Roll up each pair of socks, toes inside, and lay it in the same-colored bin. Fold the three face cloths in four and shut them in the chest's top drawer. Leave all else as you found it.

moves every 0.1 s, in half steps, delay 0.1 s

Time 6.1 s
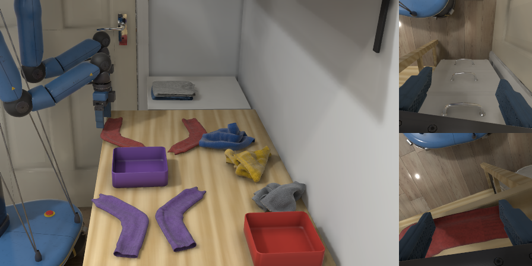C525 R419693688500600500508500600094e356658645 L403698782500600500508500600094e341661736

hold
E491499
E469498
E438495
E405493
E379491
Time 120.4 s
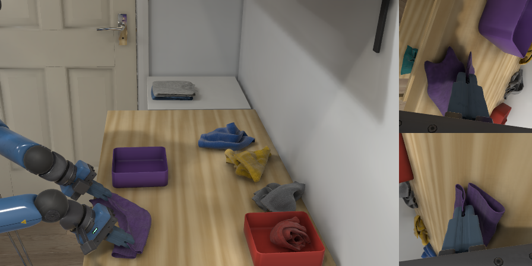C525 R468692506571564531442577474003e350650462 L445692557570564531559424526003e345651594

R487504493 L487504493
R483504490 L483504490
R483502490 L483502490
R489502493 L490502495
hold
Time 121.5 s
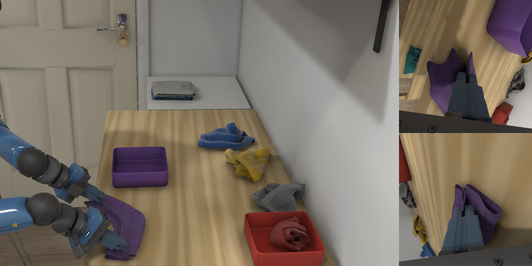C525 R464693503571564531442577474003e346649461 L442693555570565531559424526003e346650596

hold
hold
R500500500500500500510 L502500500500500500510
R502498502500500500509 L502498500500500500509
R504498502 L504498500
R506496503500500500517 L506496503500500498512
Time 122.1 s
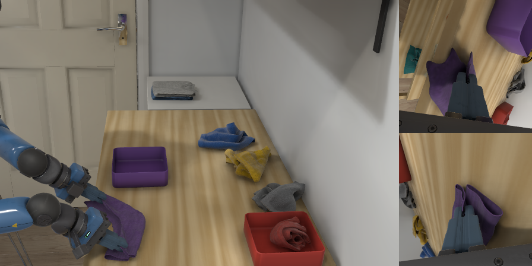C525 R464693503570564530442577474008e347649461 L442693555570565530559424526013e346650595

R504496500 L504496502
R502494500500500500515 L502496502500500500515
R500494500 L500494500
R498492500500500500506 L496492498500500502500
R488488497 L488490495500500504500
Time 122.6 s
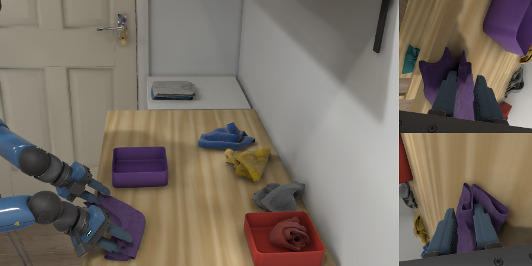C525 R465692504570564530441577474029e347649462 L443692555570564531559423526027e346650595

R479484494500500500503 L481486492497500506505
R471480489 L475482491497500506500
R469474487500500500505 L475478489497500506504
R477470487 L483474492495502508500
R487468489500500500505 L492470499491504509506
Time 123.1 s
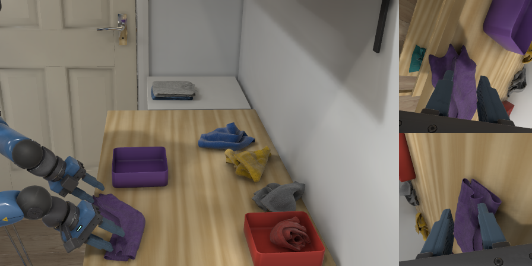C525 R458686501570564530441577474037e340646460 L437687553567569529563427527036e346650597

R493464489 L500460514487506511500
R497456490500500500505 L505450531483508512505
R499450488 L509440545481508512500
R500446486500500500503 L514434554483508510503
R501454488 L515442550487506509500
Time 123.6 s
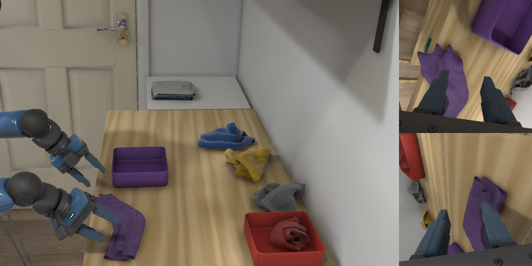C525 R457674498570564530441577474050e338646462 L438673561560579513572439533050e336649592

R501466492 L512456538491504507500
R500482496 L508476519496502504500
L503492506
hold
hold
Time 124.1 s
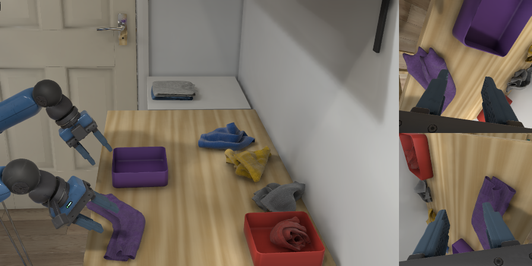C525 R457668496570564530441576474050e338646463 L440665567557582506576445534050e337650586

L500500500
hold
L502502500
L502502500
hold
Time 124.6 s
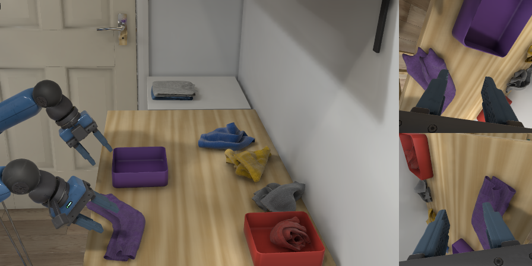C525 R457668496570564530441577474050e338646463 L440666567557582507576444534050e337650586

hold
R500498500 L500498500
R500488500e500490502 L500490500e500490500
R500472500e500472502 L500474500e498472500
R500460500e500460500 L500460500e500460500
R500456500e500458500 L500454500e500458498
R500458500e500458500 L500456500e500458500
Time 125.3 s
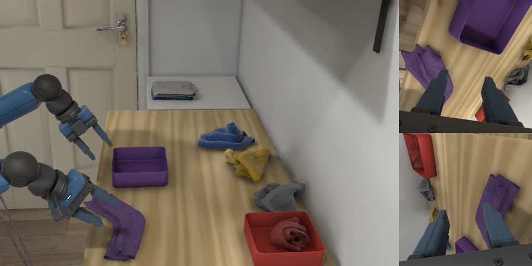C525 R457662496570564530441577474050e339639463 L440659567557582507576444534050e337642585

R500466500e498462500 L500466500e496462500
R500484500e498478500 L500484500e496478502
hold
hold
hold
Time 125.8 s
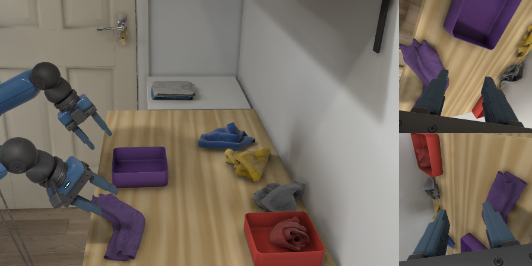C525 R457656496570564530441577474050e338633463 L440653567557582507576444534050e337637586

hold
R502500500510506503500 L504500504498502502500
R506502503521516508503 L509500511496502502505
R508504503533526516500 L516498516494502503500
R508506505540532520504 L520498520491504505509
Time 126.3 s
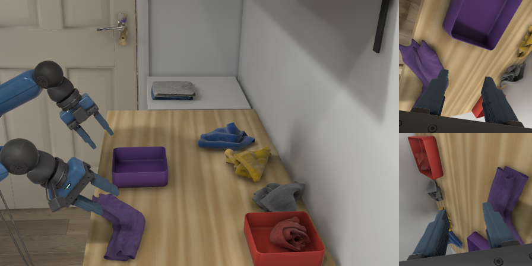C525 R458656497570564532434575492050e339634464 L442653570556583504577447535055e339638583

R507508507544536523500 L520500522491504505500
R507508509546536521506 L520500522493504505504
R507506511546536521500 L518498522493504505500
R505506513544536521500 L518498522491504505503
R503506512544534521500 L518500524491504505500
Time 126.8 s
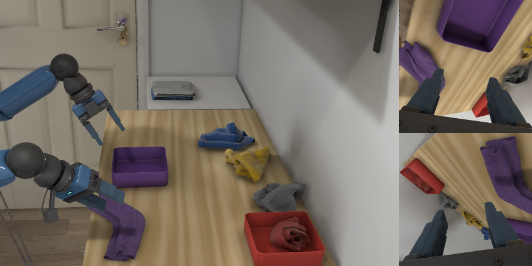C525 R460659499568564536428552545056e342635464 L448653576551586494581454536066e347640577

R503506512546534521504 L518500524491504505504
R503506512546536521500 L518500522491502505500
R500508514546536523500 L518500522493502505500
R496508516543534527500 L516500522493504505500
R496506516543532529505 L516500524491504505503
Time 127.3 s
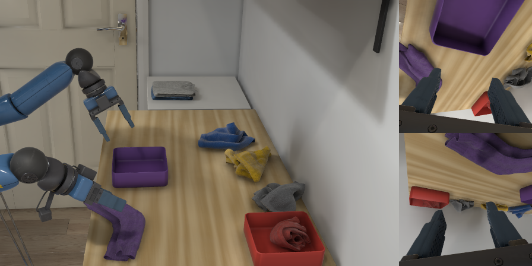C525 R460661503567562540443509582060e343635464 L453653582547587486585461536070e357641576

R496508518543530529500 L516502524491504505500
R494508521543530531500 L516504524491504507500
R493508525543530531500 L515504526491504507500
R493508527543530531505 L513506526491504505503
R491508527543530531500 L514506524491504505500
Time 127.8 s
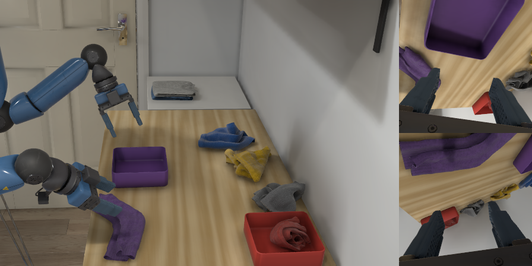C525 R458663509562563548473460588070e345636463 L457655589541588476588469536076e367641579

R491508529543530531500 L514506522493504505500
R491508531543532531500 L514506522493504505500
R491508531543532531505 L514506520491504505504
R489510531543530531500 L514506518491504505500
R488510533543530531500 L512506517491502505500
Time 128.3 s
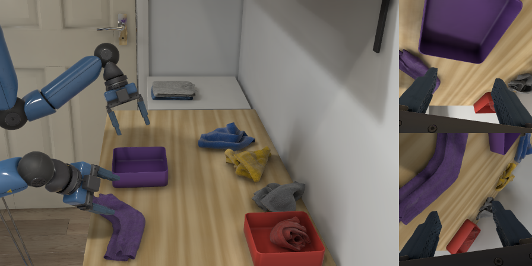C525 R456665517559560554511428568075e345636461 L460656594536588469591475534080e374640582

R486510535540528537500 L513506513491502505500
R484514536538524542505 L513506513493504505505
R480516538535524544500 L515506514493504505500
R475520542535524544503 L515508514493502505500
R471520543535522544500 L515508512494502503500
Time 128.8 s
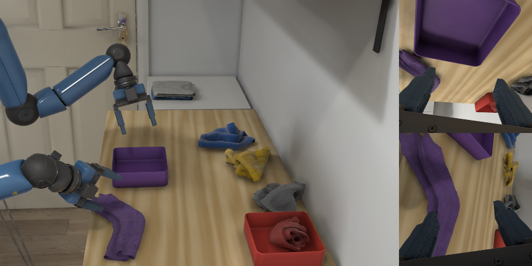C525 R450670528550560562558423527083e348636458 L465659599530587460593483533085e382639588

R469520545535522546500 L513508509494504503505
R469522547533522546500 L513506509494504503500
R469524547533522546505 L511506507493502505500
R471524545535524544500 L508504505493502505500
R475524546533522544500 L504502502496504504500
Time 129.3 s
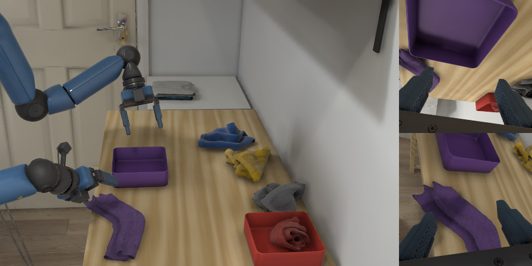C525 R443676540540558571586449493088e351637456 L468660601525585454594489532090e387637591

R477524546526516539500 L500500500498502502500
R479526544518512534500
R479530544516510534500
R481530544515510532500
R484524536511508525500
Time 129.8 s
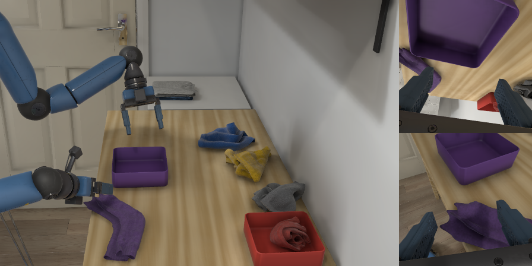C525 R436685554530554578595489471088e359639457 L468661601524585453595491531090e388636592

R489518525508504519500
R495510512505502511500 L500498500
hold
R498498500
hold
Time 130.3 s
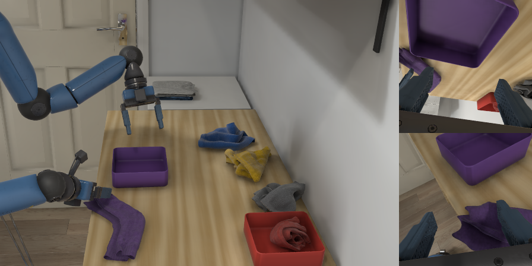C525 R435687557527553580595499468088e361639458 L468660601524585453595491531090e388636592

R500500500
R500506504
R499512508
R499516510
R501518510502500500500
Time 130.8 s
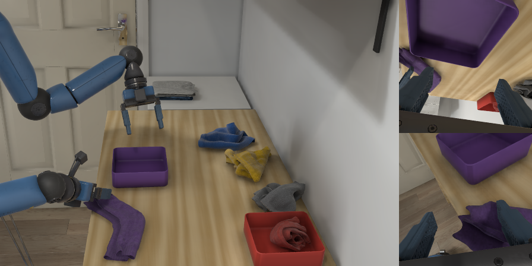C525 R435689559527553580595499469088e362639458 L468660601524585453595491531090e388636592

R499518506
R500516502
R500512502
R500508500
R498506500
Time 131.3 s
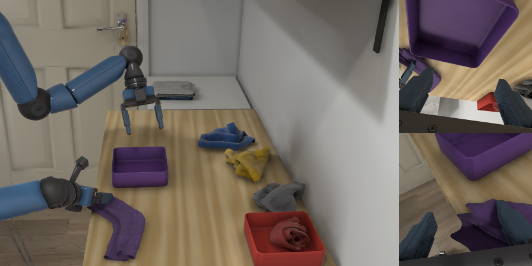C525 R435694560527553580595499469088e363640460 L468660601524585453595491531090e388636592

hold
hold
R500500500
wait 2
R502500500
R504502500
R508502503
R512500505
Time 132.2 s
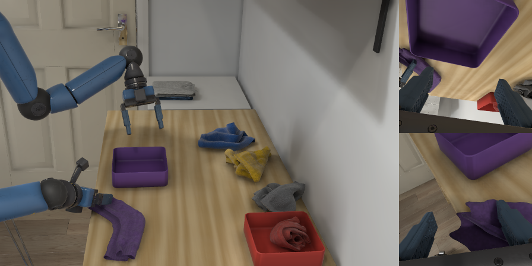C525 R435694560527553580595499469088e364640460 L468660601524585453595491531090e388636592

R517500508
R523500511
R527500511
R529500513
R527500513
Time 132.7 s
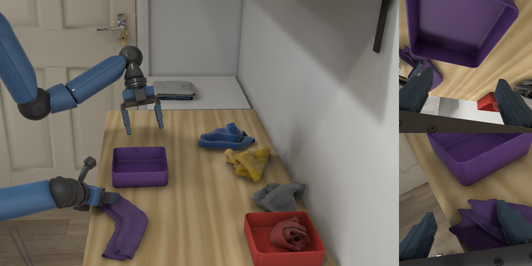C525 R441694563527553580595499469088e368641465 L468660601524585453595491531090e388636592

R525500511
R519500508498502498500
R512502505498502496500
R508502505498500496500
R504502502498500496500
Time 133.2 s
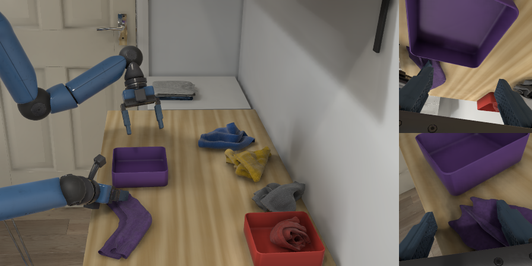C525 R446694565529553580595497468088e372641468 L468661601524585453595491531090e388636592

hold
hold
R502502502500504500500
R504502504500510500500
R505502507498516498500
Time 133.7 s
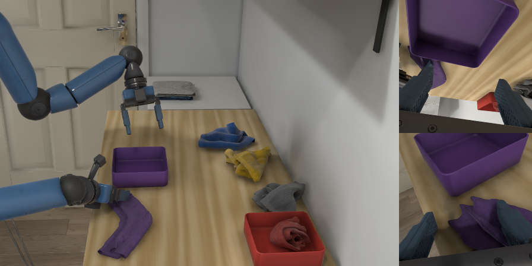C525 R447694565530553579594496467088e372641468 L468660601524585453595491531090e388636592

R507502509498520498500
R509504511500522500500
R509502511500522500500
R507502509500518498500
R506502505500512498500
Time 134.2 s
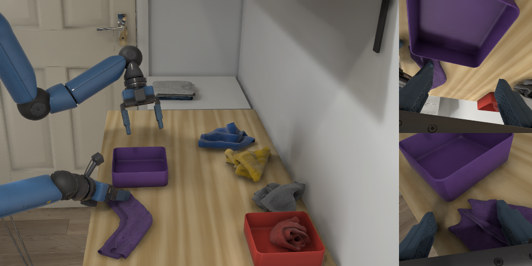C525 R448694567545553572586495450088e371641467 L468660601524585453595491530090e388636592

R506502505500508500500
hold
hold
hold
R502502500500500500490
